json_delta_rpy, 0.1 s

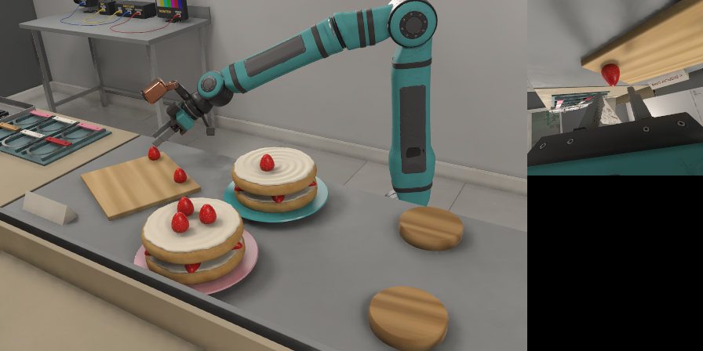R 269 -700 78, 37 -72 -58, 89 46 0, 44. Camera 1494 57 699, -83 -30 -48, -31 95 -5

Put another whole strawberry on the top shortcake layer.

{"arm": {"position": {"x": 0.8, "y": -2.0, "z": -3.7}, "rotation": {"roll": 0.0, "pitch": 0.0, "yaw": -0.3}}}
